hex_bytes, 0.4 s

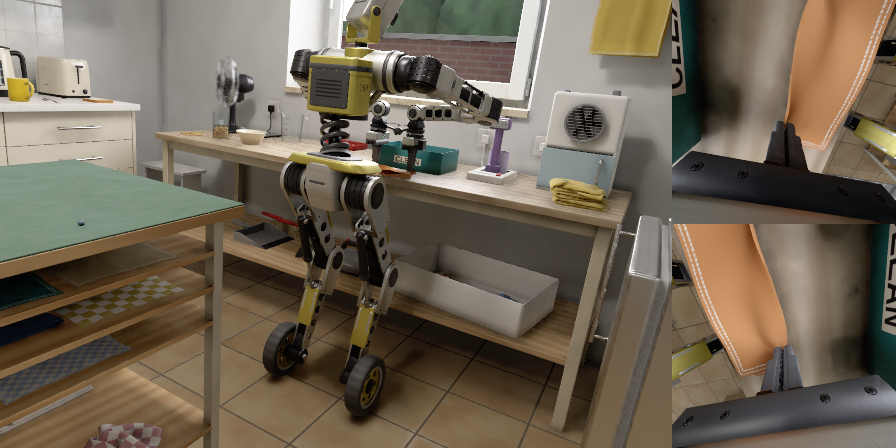R 312 311 1914, -1 100 -1, 53 1 85, 2. L 183 310 1996, 0 100 -1, -54 -1 -84, 2. Base. Camera 1121, 2 28 96, 100 -8 0

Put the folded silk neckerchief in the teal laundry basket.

7FB7F67AB7E5817800FE38078057B581C7FA802FFF800800800
